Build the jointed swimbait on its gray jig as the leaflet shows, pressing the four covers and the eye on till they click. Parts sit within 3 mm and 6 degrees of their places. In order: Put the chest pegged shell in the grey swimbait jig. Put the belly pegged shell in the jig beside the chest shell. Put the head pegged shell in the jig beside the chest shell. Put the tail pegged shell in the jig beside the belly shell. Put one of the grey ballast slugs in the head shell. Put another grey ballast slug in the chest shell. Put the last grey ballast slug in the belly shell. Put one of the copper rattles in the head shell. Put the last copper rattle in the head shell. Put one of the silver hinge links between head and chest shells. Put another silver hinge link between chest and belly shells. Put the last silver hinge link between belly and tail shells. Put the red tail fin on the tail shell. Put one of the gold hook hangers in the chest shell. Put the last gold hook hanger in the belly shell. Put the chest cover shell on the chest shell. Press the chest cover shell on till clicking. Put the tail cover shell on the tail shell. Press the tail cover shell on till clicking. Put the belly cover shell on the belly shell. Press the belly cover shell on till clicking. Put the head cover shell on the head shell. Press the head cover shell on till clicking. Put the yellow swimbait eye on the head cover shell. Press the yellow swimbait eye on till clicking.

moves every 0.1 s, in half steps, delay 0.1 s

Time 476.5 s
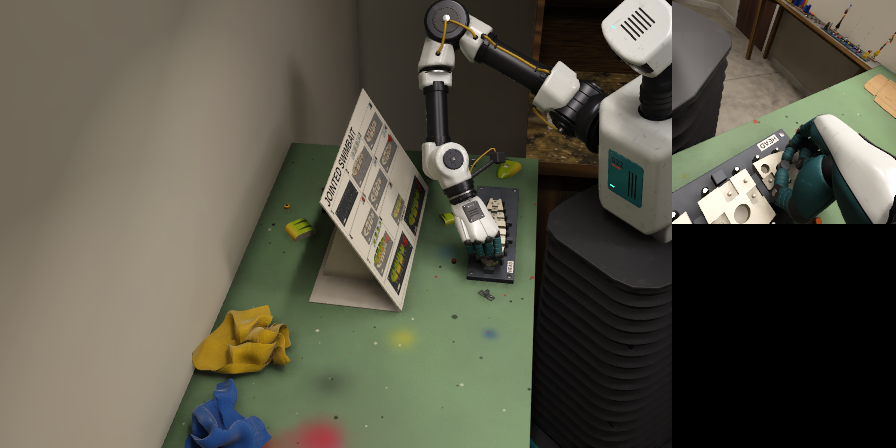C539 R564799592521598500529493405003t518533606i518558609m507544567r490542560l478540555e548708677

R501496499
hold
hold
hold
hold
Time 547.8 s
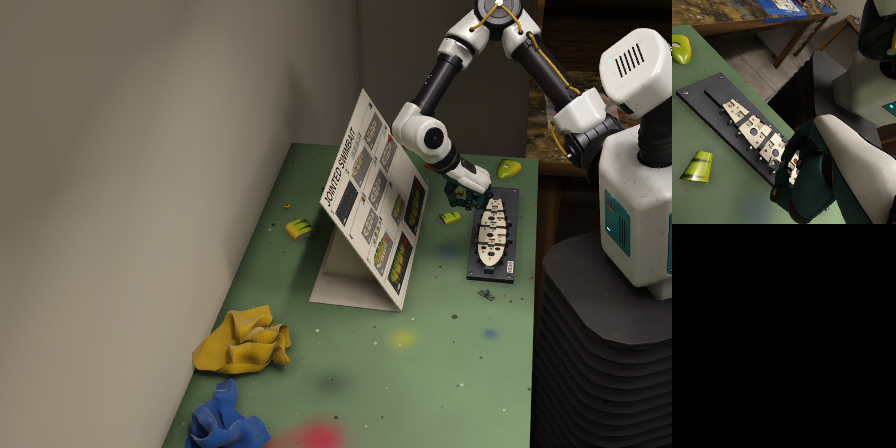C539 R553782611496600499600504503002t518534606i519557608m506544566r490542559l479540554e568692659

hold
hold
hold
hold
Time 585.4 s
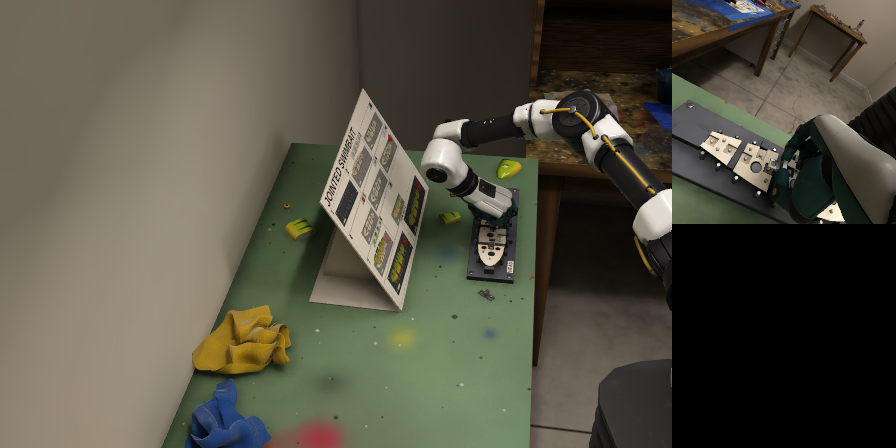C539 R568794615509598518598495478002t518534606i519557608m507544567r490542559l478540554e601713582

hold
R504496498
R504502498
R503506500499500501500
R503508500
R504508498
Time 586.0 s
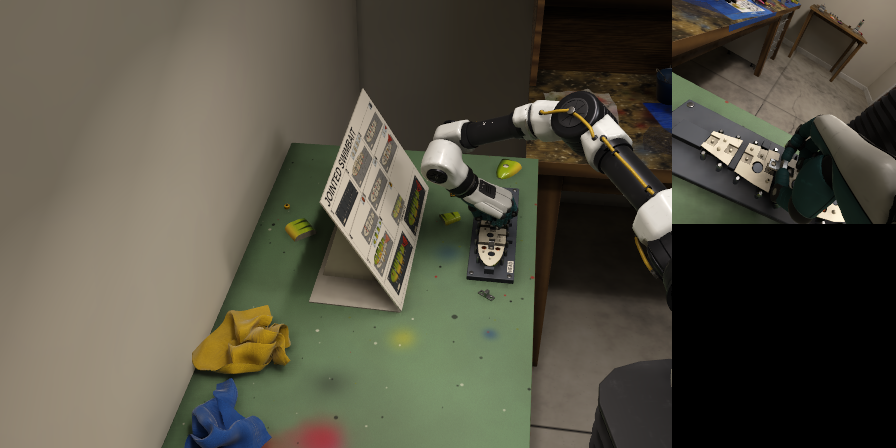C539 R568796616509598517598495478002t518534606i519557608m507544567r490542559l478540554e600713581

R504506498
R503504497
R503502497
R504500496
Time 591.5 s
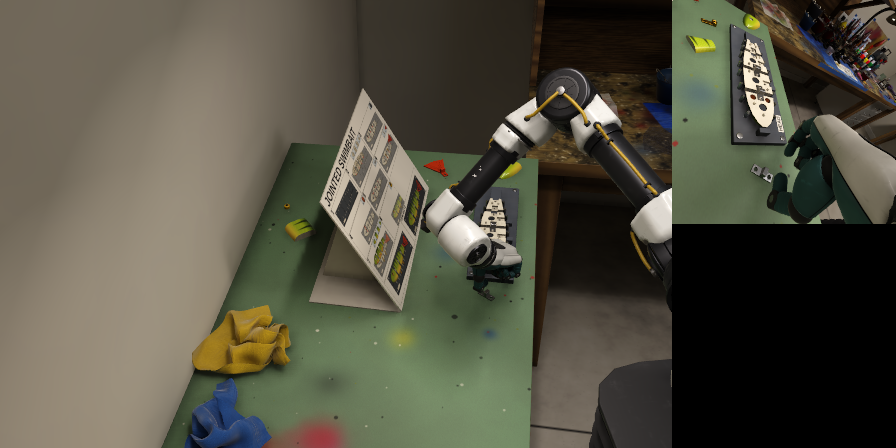C539 R560795567504600504570494571013t518528606i518566607m506544574r490540566l479539559e589695572

hold
hold
R501508499
R500518500501500501500
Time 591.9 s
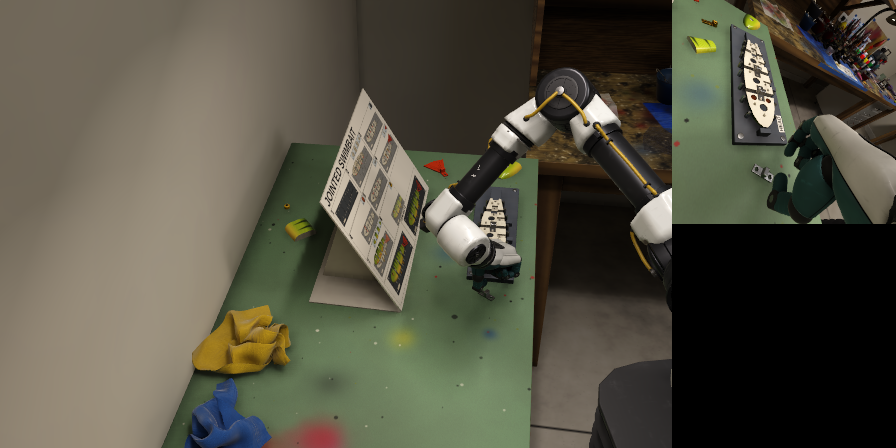C539 R560796567504600504570494571013t518528606i518566607m506544574r490540566l479539559e588694572

R497526500
R497528500
R500528500500498500500
R501526499
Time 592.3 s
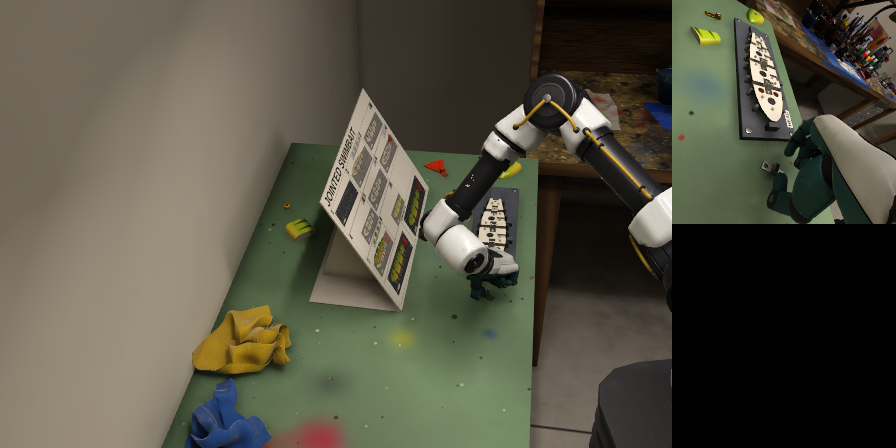C539 R559802568504600505570494571013t518528606i518566607m506544574r490540566l479539559e582695569

R501518499
R501510499
R501504499
hold
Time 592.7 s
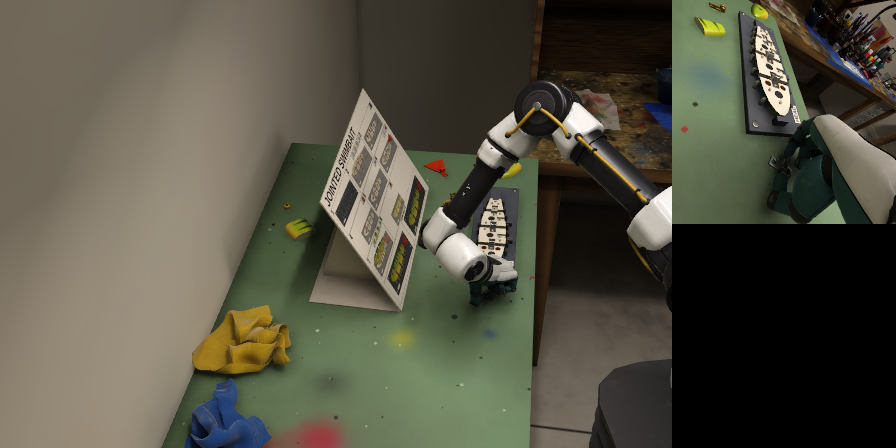C539 R559806568504600505570494572013t518528606i518566607m506544574r490540566l479539559e580696567

hold
Rt500505500i500496500
hold
Ri500496500
Ri501495500
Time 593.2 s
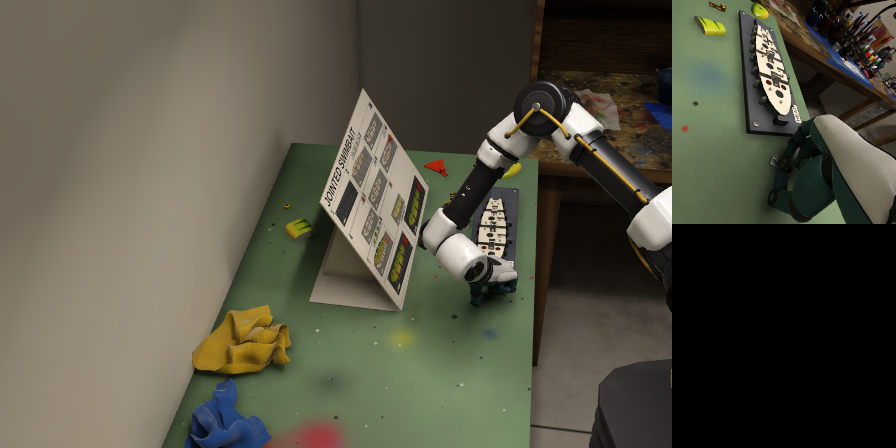C539 R559806568504600505570494572007t518532606i518563607m506544574r490540566l479539559e580696567

hold
Rt499501500i500495500
Rt499502500i500495500
Rt500503500
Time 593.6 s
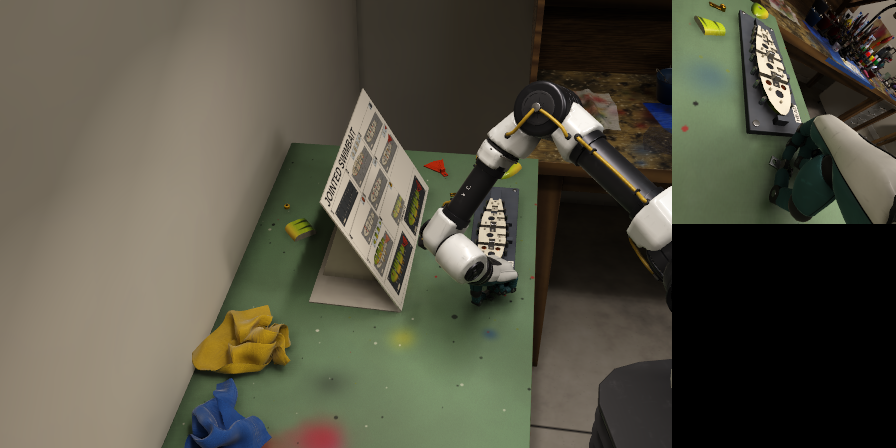C539 R559806568504600505570494572003t518533606i518559608m506544574r490540566l479539559e580696567

Rt500499500i500499500
Rt501501498i501498498m500500498r500500498l500500499
Rm500500497r500500497l500500497
Rt501504498i501497498m500500497
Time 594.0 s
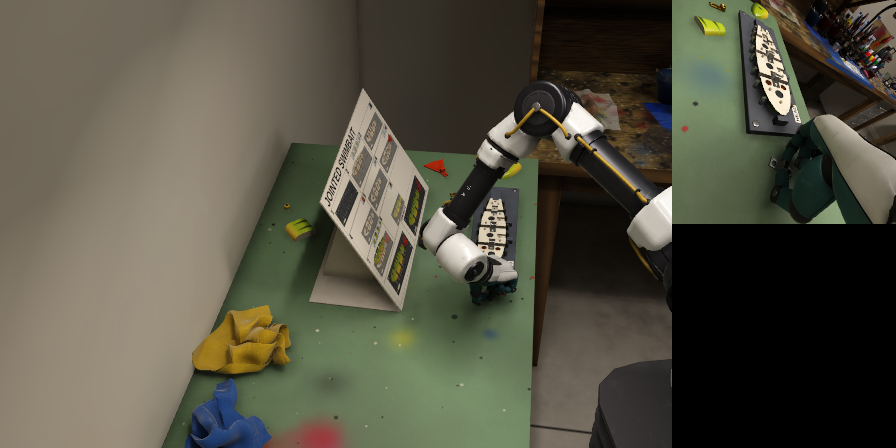C539 R559806568504600505570494572003t518533606i519557608m506544573r490540565l478540559e580696567

Rt500503499i500497499m500500497r500500497
R503490497m500500497r500500497l501501498
R503482497m500500497l501501498
R501470499m500500497r500501498l501501498
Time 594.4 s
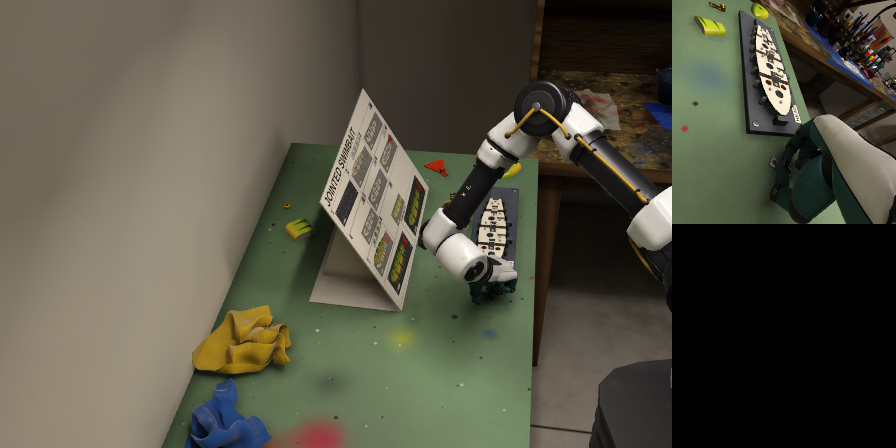C539 R559805568504600505570494572002t518534606i518557608m506544569r490540562l479540556e581696568

R501462499
R503456497
R503456497t500502499r500501498l500500499
R501470499
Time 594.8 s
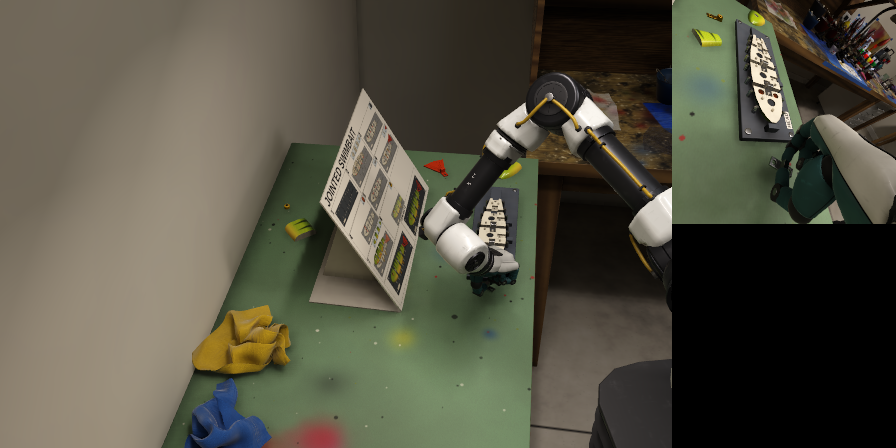C539 R559797568504600504570494572002t518534606i518557608m506544567r490541560l479541554e588694571

hold
hold
hold
R501476496500502500500
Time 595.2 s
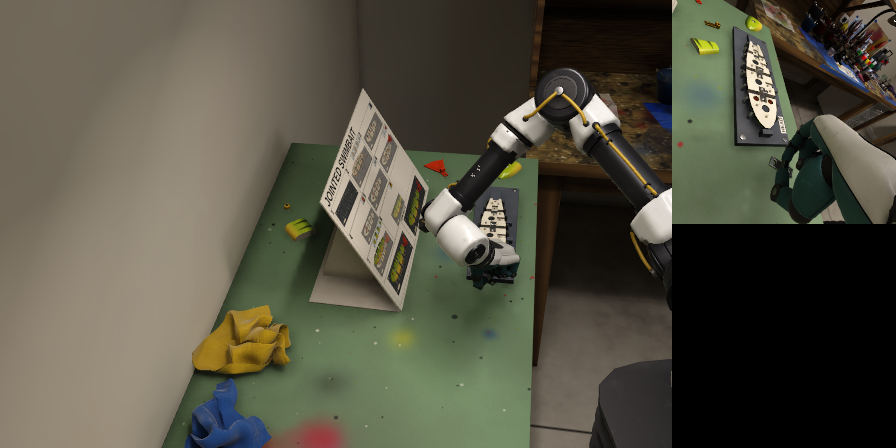C539 R559795568504600505570494572002t518534606i518557608m506544567r490541559l479541553e588694572

R504456493500506500500
R509454481501520501500
R513466469500534503500
R512472462499540501500
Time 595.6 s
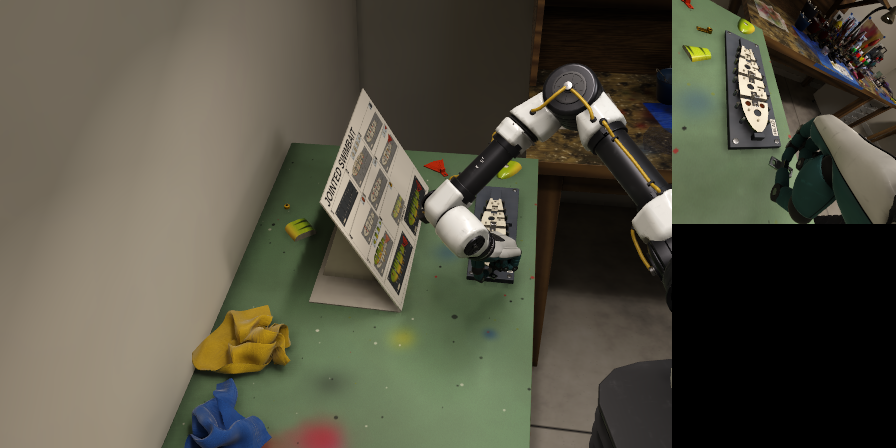C539 R560788565504600504576494564002t518534606i518557608m506544567r490541559l479541553e592693573

R510476463500540500500
R509478470500532500500
R508482477500524500500
R504488487
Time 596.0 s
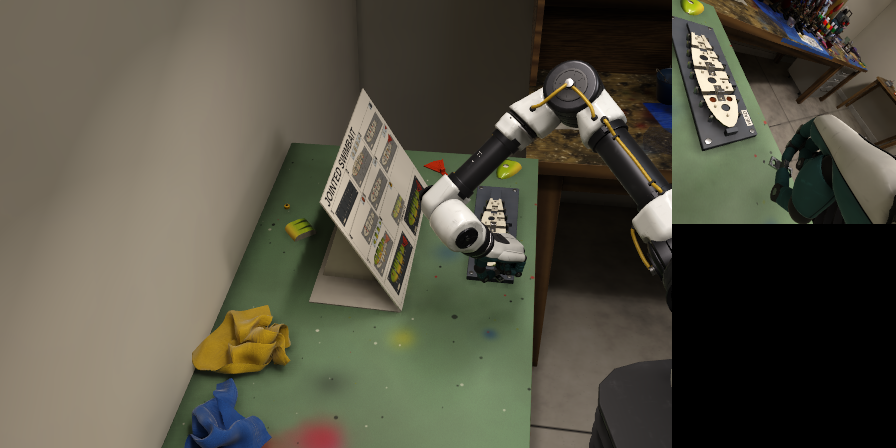C539 R562784559504600503590495543002t518534606i518557608m506544567r490541559l479541553e592691572

R503494494500504500500
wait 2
R501496499
hold
R501488499e504496504
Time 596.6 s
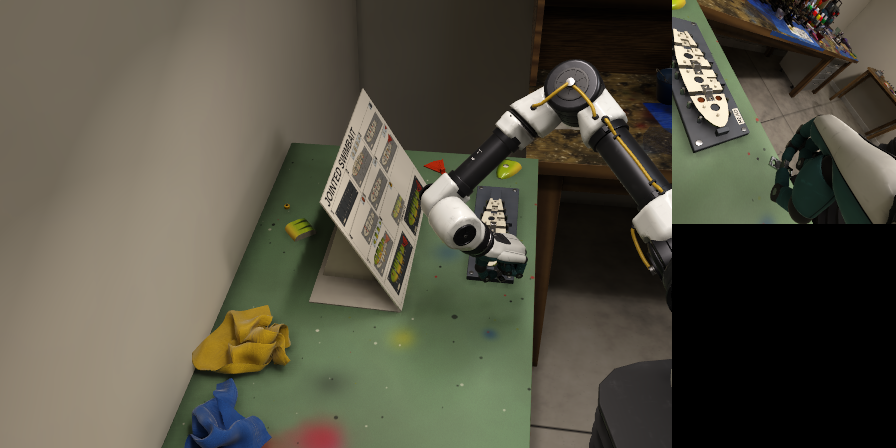C539 R562783558505600503592495540002t518534606i518557608m506544567r490541559l479541553e592691572

R501480499e504486501
R501480499e501480499
R503490497e499490499
Re499500501
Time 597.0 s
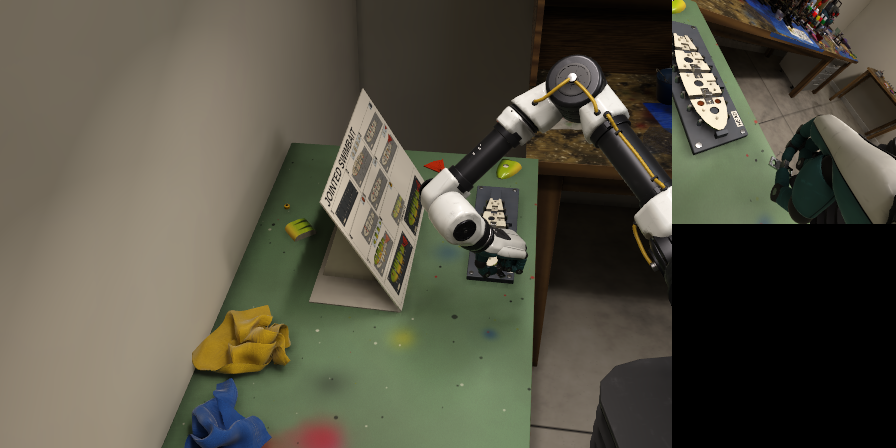C539 R562780558504600503592495540002t518534606i518557608m506544567r490541559l479541553e592687571

hold
hold
hold
hold
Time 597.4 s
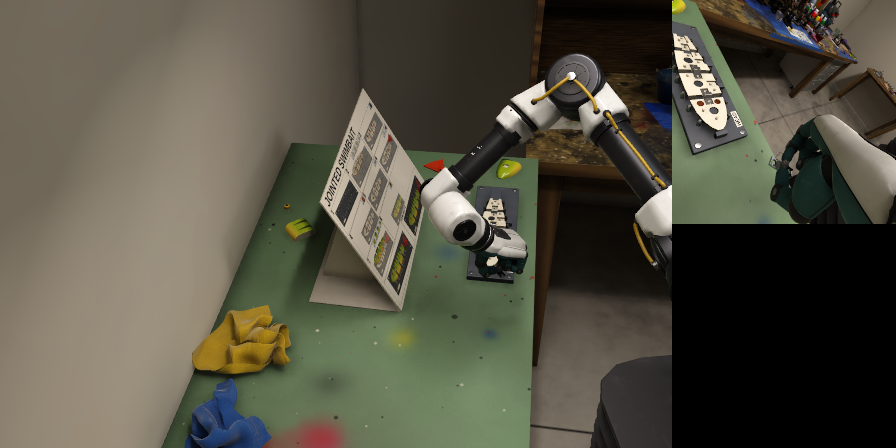C539 R562780558505600503592495540002t518534606i518557608m506544567r490541559l479541553e592688571

B500497500
B499491500
B498485500
B497479500
B496474501
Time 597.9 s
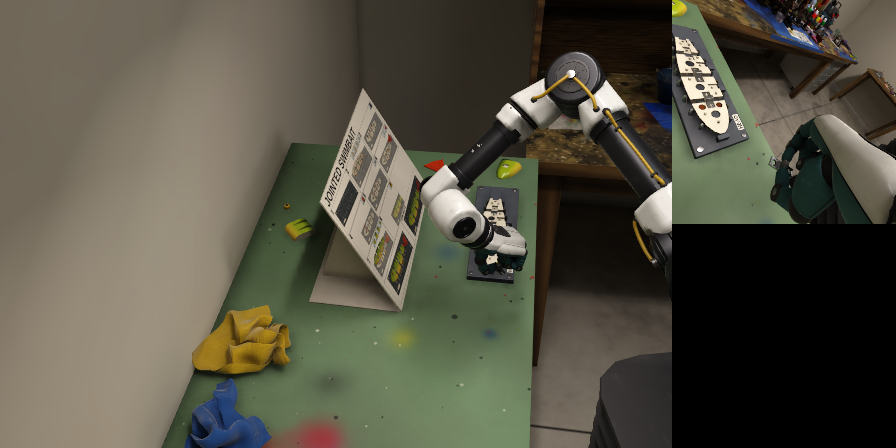C539 R562780562505600503592495540002t518534606i518557608m506544567r490541559l479541553e592688577

B496469501
B495465501
B495460500
B494457501
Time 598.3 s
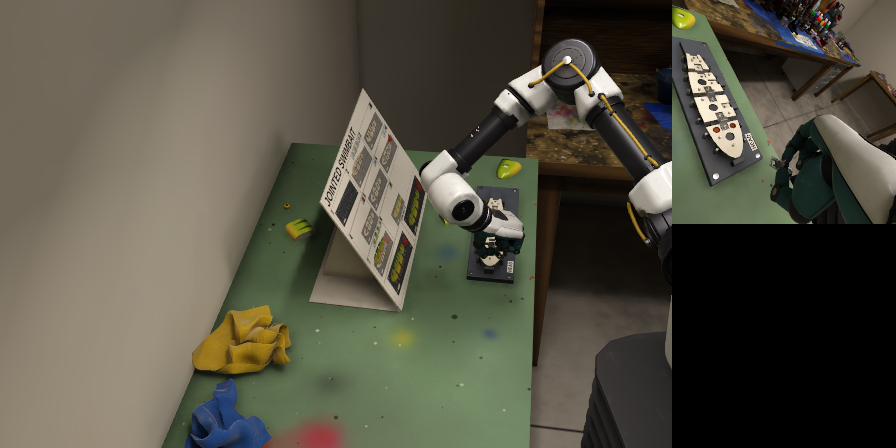C539 R563780576505600503591495540002t518534606i518557608m506544567r490541559l479541553e593688592

B494455501
B493452501
B493450500
B493450501
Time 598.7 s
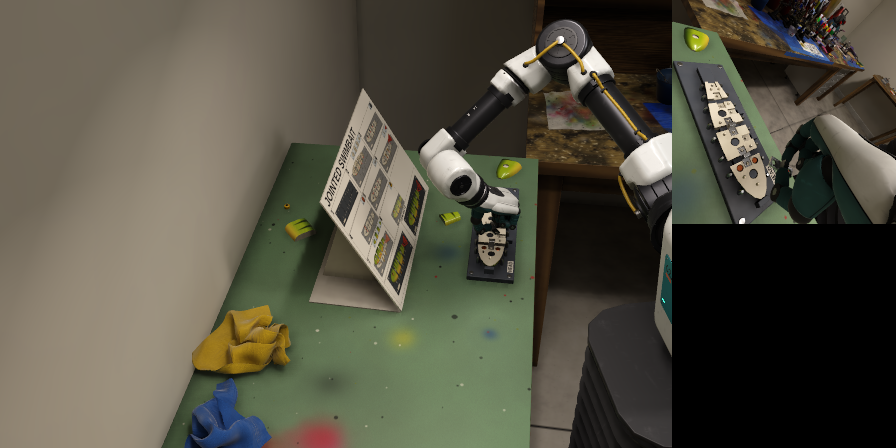C539 R564780595505600503591495540002t518534606i518557608m506544567r490541559l479541553e594688612

B494450501
B494450501
B493451501
B493454501
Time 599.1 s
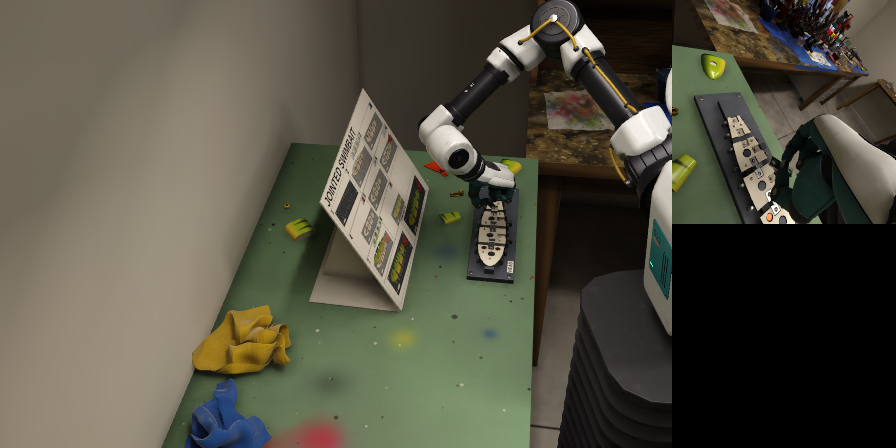C539 R565780617504600503591495541002t518534606i518557608m506544567r490541559l479541553e595688633

B494457500
B495461500
B495464501
B496468501
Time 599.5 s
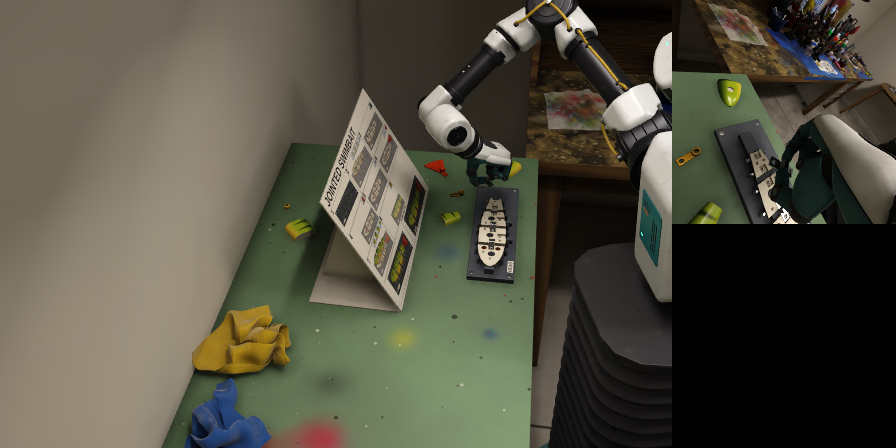C539 R567780635504600503591495541002t518534606i518557608m506544567r490541559l479541553e596687650

B497473500
B497479500
B497484500
B499491500
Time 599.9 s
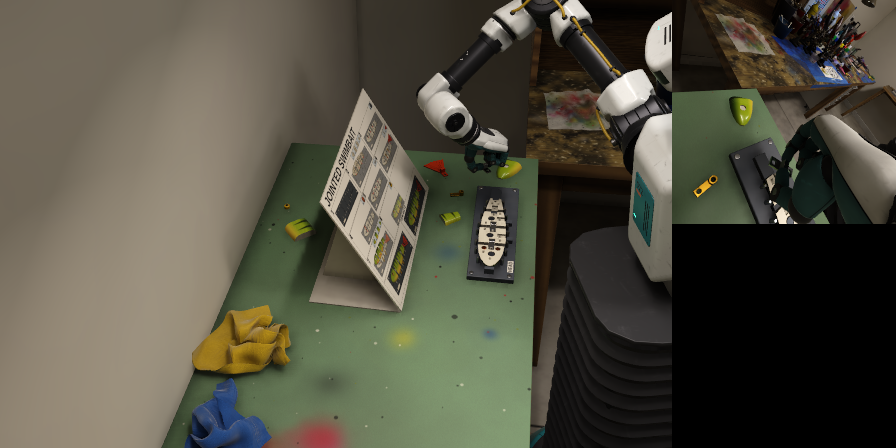C539 R567780646505600503591495541002t518534606i518557608m506544567r490541559l479541553e597687660

B500496500
hold
hold
hold
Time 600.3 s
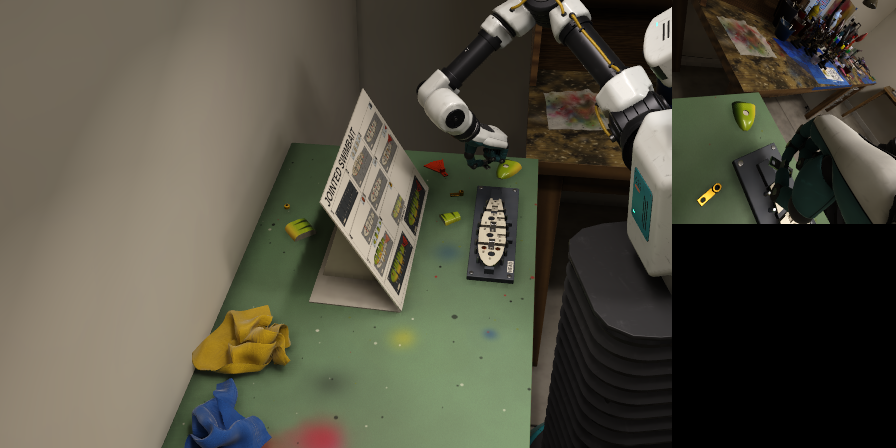C539 R567780647505600503591495541002t518534606i518557608m506544567r490541559l479541553e597687661

hold
R504506490500512500500
R506516476500524500500
R510524463501536501500
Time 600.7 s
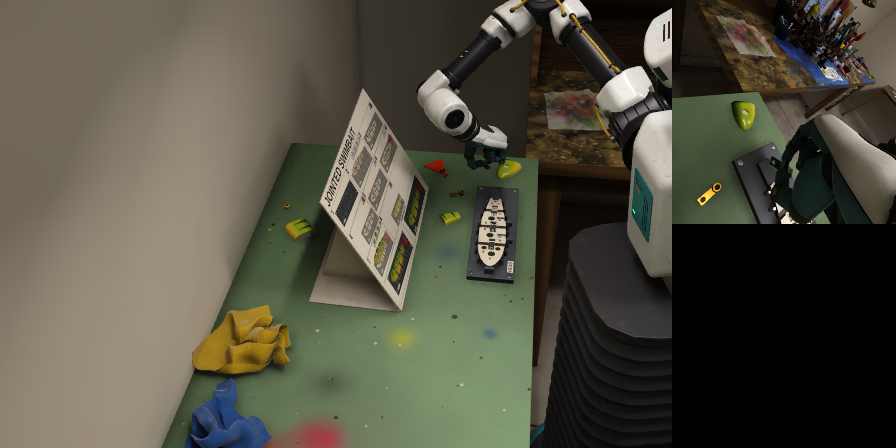C539 R568782646505600503593495536002t518534606i518557608m506544567r490541559l479541553e595688660

R513528457501544501500
R513520452500550500500
R512510450499552499500
R510510452497550500500
